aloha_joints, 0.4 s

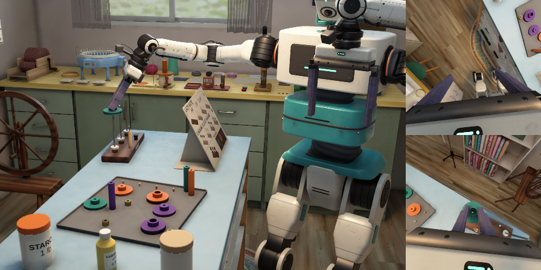R joints 114 117 -101 101 -112 74 25, 321 -716 963, 40 -35 -85, -65 -76 0, 29. L joints 122 39 -96 102 -62 98 -116, 410 161 1101, 0 0 -100, 0 -100 0, 128. Torso joints 348. Base. Camera 1489 536 1419, -77 -55 -32, -59 81 1
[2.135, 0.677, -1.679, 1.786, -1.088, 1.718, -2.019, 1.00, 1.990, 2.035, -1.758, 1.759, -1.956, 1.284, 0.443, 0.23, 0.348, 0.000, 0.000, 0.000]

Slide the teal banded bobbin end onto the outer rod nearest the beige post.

[2.136, 0.677, -1.679, 1.785, -1.087, 1.719, -2.019, 1.00, 1.986, 2.062, -1.945, 1.743, -2.010, 1.095, 0.482, 0.00, 0.348, 0.000, 0.000, 0.000]
